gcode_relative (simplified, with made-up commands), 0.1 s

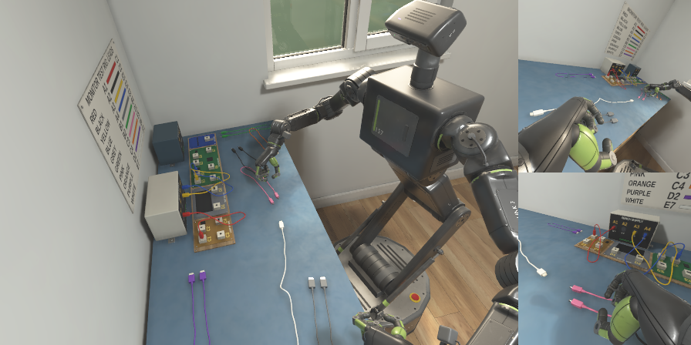R 397 -288 38, 5 52 -85, 100 -7 1, 9, tips 17 30 106, 17 64 108, 7 43 74, -10 40 66, -22 39 59. L 442 363 136, -50 -71 -50, -82 57 0, 16, tips 17 -25 106, 17 -68 108, 6 -44 74, -10 -40 66, -22 -39 60. Base. Camera 787 587 898, -28 -71 -65, -90 43 -9

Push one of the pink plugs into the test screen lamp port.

T1 G91 G1 X-0.3 Y0.9 Z-0.1 A0.0 B0.0 C0.0 S9.1
T2 G91 G1 X0.0 Y0.0 Z0.0 A0.0 B0.0 C0.0 S15.9
